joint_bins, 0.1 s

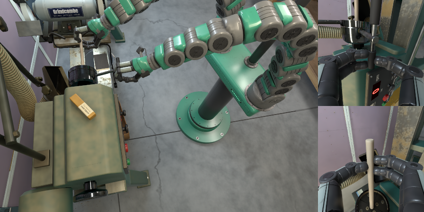R joints -4 10 9 21 -52 5 -137, 857 -300 186, 81 -12 -57, -56 13 -82, 7, tips 0 -13 129, 12 11 131, -12 10 130. L joints -21 7 0 23 -14 4 18, 779 -46 222, 79 -25 -56, -54 13 -83, 8, tips 0 14 129, 12 -11 130, -12 -11 130. Camera 897 375 897, -28 -33 -90, -88 46 10

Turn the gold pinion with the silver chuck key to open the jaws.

128 128 128 128 128 128 128 0 128 128 128 128 128 128 128 128 128 128 128 128 128 128 128 128 0 128 128 128 128 128 128 128 128 128
